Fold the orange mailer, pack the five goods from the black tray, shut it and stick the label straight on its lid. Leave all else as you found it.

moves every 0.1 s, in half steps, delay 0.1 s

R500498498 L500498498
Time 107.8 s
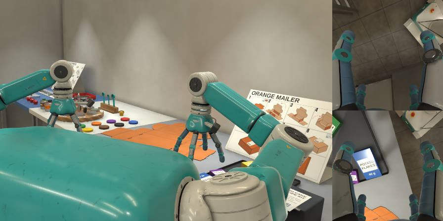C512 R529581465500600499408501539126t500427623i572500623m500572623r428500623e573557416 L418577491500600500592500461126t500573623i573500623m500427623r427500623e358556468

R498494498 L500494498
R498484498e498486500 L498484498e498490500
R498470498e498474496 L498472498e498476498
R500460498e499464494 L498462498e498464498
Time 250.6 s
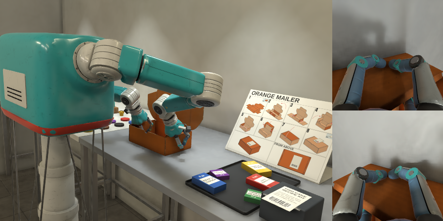C512 R521607560539587531408539505012t500490619i511500619m500515618r486500621e535534486 L478606604531587538492463593011t500512618i513500619m500487618r487500618e399554618

L497520506
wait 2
Lt500485490i474500479m500526481r525500481
R503520494498504496500 L497522508t500495497i486500492m500514493r513500493
R503522494 L497524508t500507504i503500502m500496503r496500503
R503524494498506496500 Lt500511505i511500504m500489505r489500505
R503526492 L497526508508494505500t500512506i512500505m500487506r487500506
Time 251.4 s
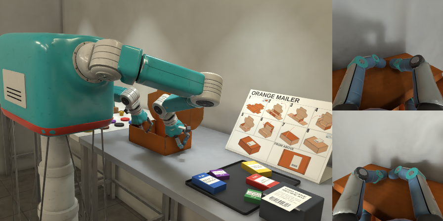C512 R521607560539587531408539506012t500490619i511500619m500515618r486500621e535535486 L478606604531587538492463592016t500515619i514500619m500486619r486500619e399554618

R503528492498506496500 L501526506t500507503m500488505r488500505
Li504500501r494500502
L502524504508496499500m500496501r499500500
Li499500500r502500499
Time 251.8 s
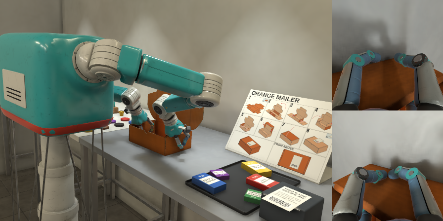C512 R521607560538587531408538507012t500490619i511500619m500515618r486500621e535535485 L477606604529588538492462592038t500524624i524500623m500473625r473500624e399554617

Lm500500499r503500499
Ri477500483m500479487r528500479 Lt500494499i496500500m500503499r506500499
Rt500509494i484500489m500485492r521500486 Li495500500r502500500
Rt500497501i499500499m500498501r504500497 Lt500494500i494500500m500503499
Rt500488504i511500504m500508505r492500502 Lt500499500i498500500m500504499r503500499
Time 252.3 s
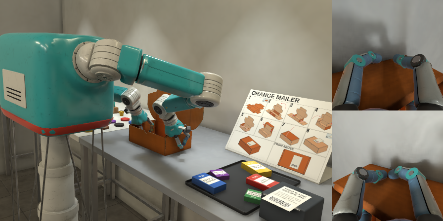C512 R521607560538587531408538506012t500489619i511500619m500515618r486500621e535535485 L477606604528588539492462592034t500520623i521500623m500473624r476500624e400554617

Rt500487504i514500504m500510505r489500502 Lt500493496i488500494m500516494r516500493
Rt500488503i515500504m500510504r489500502 Lt500482489i474500483m500531483r531500482
Rt500495501i507500502m500507503r492500502 Lt500473481i464500469m500540470r540500469
Rt500499500i502500501r496500501 Lt500478483i470500472m500535470r536500468
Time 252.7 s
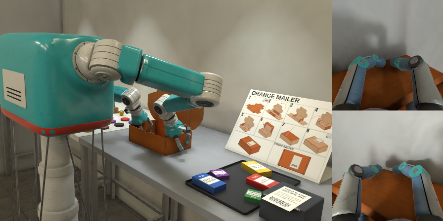C512 R521607559538588529408538507033t500477623i522500623m500523623r477500623e535535485 L478606604529588538493462592015t500511619i510500619m500483620r484500621e399554617

Ri499500500m500502501r501500500 Lt500483487i473500477m500532475r533500473
Rm500501500 Lt500484488i474500478m500531476r532500474
Rt500501500 Lt500485488i474500479r532500475
Li475500479m500530477
Rm500500499
Rr502500500
Rm500499500 Lt500485489i475500480r531500476
Rm500498500
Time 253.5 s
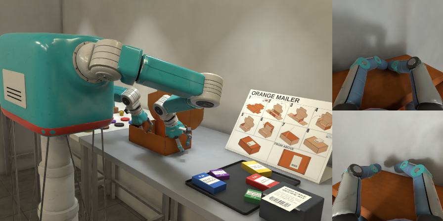C512 R521608559538588529408538507036t500476623i524500623m500526624r475500624e535535485 L478606604529588538493463592012t500509618i509500618m500484620r484500621e399554618

Rr502500499
Rt500505500i495500500m500499499r502500499 Lt500486489i476500480m500529478r531500477
Ri494500500 Lt500492494i483500488m500522486r524500485
Rt500506500r501500500 Lt500504501i500500499m500507497r507500496
Rt500503498i495500498m500494498r506500498 Lt500514505i513500504m500494502r494500502
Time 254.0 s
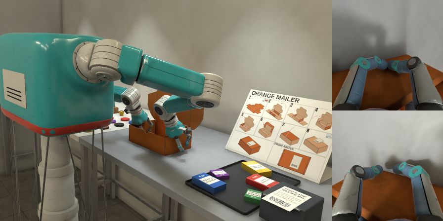C512 R521608559538588529408538507031t500481623i520500624m500526623r476500623e535535485 L478606604529588538493463592012t500509618i510500618m500484620r484500621e399554618

Rt500512493i481500490m500479491r521500490 Lt500515505i515500505m500492503r492500503
Rt500522485i468500476m500464478r536500477 Lt500513504i516500505m500491503r491500503
Rt500526480i465500467m500460467r540500466 Lt500505501i507500502m500493502r492500502
Rt500518486i473500475m500463470r537500469 Lt500501500i502500500m500495501r497500500
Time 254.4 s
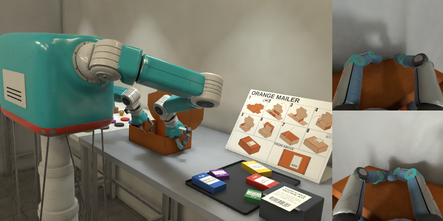C512 R521608559537588530407537506012t500493617i508500617m500518621r482500621e535535485 L478606604529588538493462592035t500525623i524500623m500476623r476500623e399554618

Rt500516488i474500476m500464471r536500470 Lt500499500i499500500r501500500
Rt500515488i474500477m500465472r536500471 Lm500499501
Ri475500478r535500472 Lt500499500m500501500
Rt500514489m500466473 Lm500502500
Lm500503499r502500499
Ri475500479m500466474r534500473 Lm500504499
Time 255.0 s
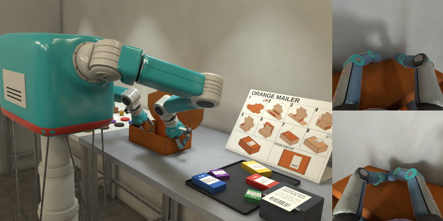C512 R521608559537588531407537506011t500493617i508500617m500518621r482500621e536535484 L477606604529588539492462592037t500524623i524500623m500473624r475500624e399554618

Ri476500479
Lm500504499
hold
Rt500513490i476500480m500467475r533500474 Lt500496500i495500500m500502499
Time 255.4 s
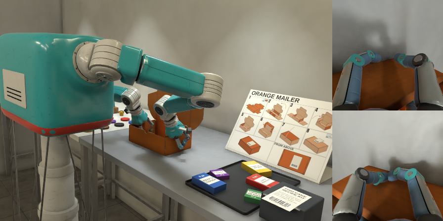C512 R521608559537588531407537506011t500493617i508500617m500518621r482500621e536535484 L477606604528588539493462592035t500524623i524500623m500475624r476500623e399554618

Rt500507495i484500488m500474483r526500483 Lt500495500r501500500
Rt500494503i501500500m500490496r509500496 Lt500495500i494500500m500501500r499500500
Rt500485506i514500506m500504502r496500502 Lt500497499i495500498m500505499r504500499
Rt500483506i517500506m500506502r493500502 Lt500488494i481500490m500521491r520500491
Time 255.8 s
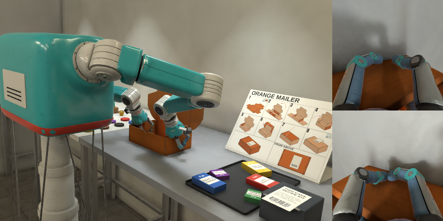C512 R521608559537588531407537506014t500490618i509500618m500518621r482500621e536535485 L477606604528588539492462592030t500519623i519500623m500476623r476500623e399554617

Rt500487504i517500505m500507502r493500502 Lt500478486i468500477m500535477r535500478
Rt500495501i508500502m500505502r494500501 Lt500473479i464500467m500539466r539500467
Ri502500500m500503501r496500501 Lt500482486i472500475m500534472r533500473
Lt500487490i476500480m500530477r530500478
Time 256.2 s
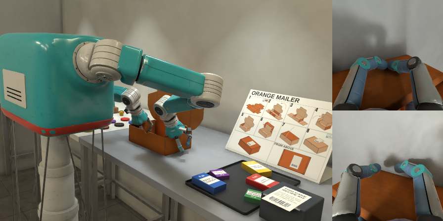C512 R521608559538588530408538507036t500476623i525500623m500525624r475500623e535535485 L478606604529588538493463592011t500509618i509500618m500484621r484500620e399554618

Rr501500500
Lt500486489i475500479m500531476r530500477
Rr502500499 Lr531500476
Rm500499500
hold
Rr501500500
Rm500499500r502500500
hold
Rt500504500i496500500r505500500
Rt500505500r501500500
Rt500505500i495500500
Rt500504500i495500500r500500499
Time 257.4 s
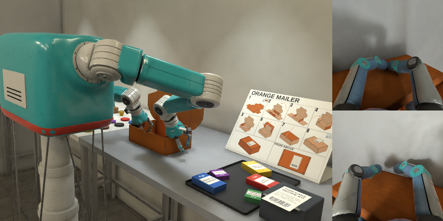C512 R521608559538588530408538507033t500479623i522500623m500525624r476500624e535535485 L478606604529588538493463592012t500509618i509500618m500484621r484500620e399554618

Rt500503498i494500498m500492497r509500497
Rt500513493i481500489m500477489r524500489
Rt500523485i468500476m500463476r537500475
Rt500526480i466500468m500460466r541500464
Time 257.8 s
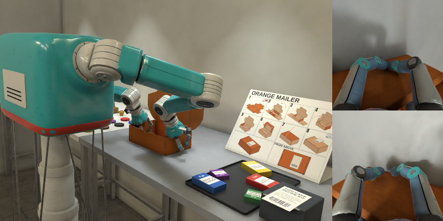C512 R521608559538588530408538506022t500485621i513500620m500521622r480500622e535535485 L478606604529588538493463592012t500509618i509500618m500484621r484500620e399554618

Rt500516487i475500478m500464471r537500469
Rt500513490i477500481m500466474r534500473
Rt500512491i477500482m500467475
Ri478500482r534500474
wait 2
Rt500509493i481500486m500470479r531500478 Lt500488491i478500482m500528479r528500480
R500516498t500497500i496500497m500484491r516500490 L502522502t500500499i493500495m500514492r514500492
R498516500t500483505i515500505m500504500r496500500 Lt500515504i513500503m500494501r494500501
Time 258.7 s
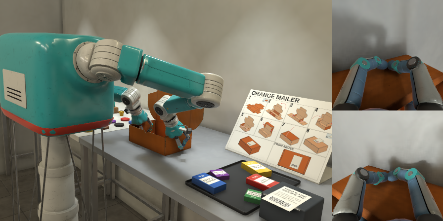C512 R521608559537588531407537506012t500493617i508500617m500518621r483500622e536535484 L478606604529588538493463592012t500509618i509500618m500484621r484500620e399554618

R498514500t500478506i522500506m500511502r488500501 L502520502t500520505i520500504m500487502r486500502
Rt500479505i525500506m500513502r486500502 Lt500521505i523500505m500484503r484500503
Rt500490502i514500503m500512502r487500501 L504520500t500510502i514500503m500486502r487500502
R496512504t500497501i505500501m500509501r494500501 L504518498i505500501m500490501r495500501
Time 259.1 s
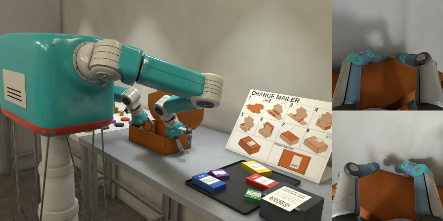C512 R521608559538588530408538506043t500471623i528500623m500528623r472500623e535535485 L478606604529588538493462592044t500530623i528500623m500472623r472500623e399554618

R494512503r499500500 Lt500499500r500500501
Rt500501500r502500500 L504518498r501500500
R494512503 L504518498m500499500
Lm500501500
L504518498m500502500
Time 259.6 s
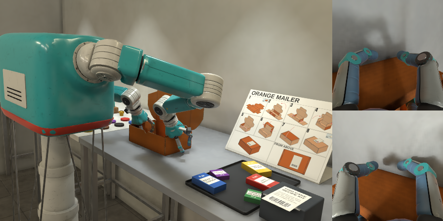C512 R521608559539587530408538507046t500470623i530500623m500530623r470500623e535535485 L478606604529587539493462592051t500530623i530500623m500465623r470500623e399554618

Lm500503500
Rm500505502 Lm500504500
Lt500496500i496500500m500500499r504500500
Lt500488500i488500500r512500500
Rm500505502 L504516500t500488500i488500500
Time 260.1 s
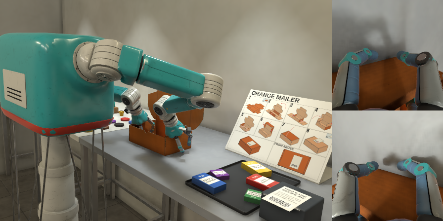C512 R521608559539587530408539507046t500470623i530500623m500530623r470500623e535535485 L478606604529587539493462592049t500529623i530500623m500467624r470500623e399554618

Lt500498499i496500498m500506499r504500498
Rm500505502 Lt500492494i485500491m500522493r517500490
L502516500t500482486i472500479m500537481r531500478
L502514502t500474481i466500471m500541472r538500469
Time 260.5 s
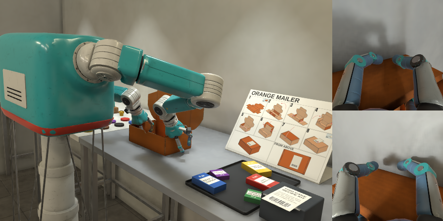C512 R521608559539587530408538507046t500470623i530500623m500530623r470500623e535535485 L478606604529587539493461592033t500519622i518500621m500473621r479500622e399554618

R494512503 Lt500483487i475500479m500527480r531500475
Lt500485489
L500516504
L500518504
L499522506
L499524506
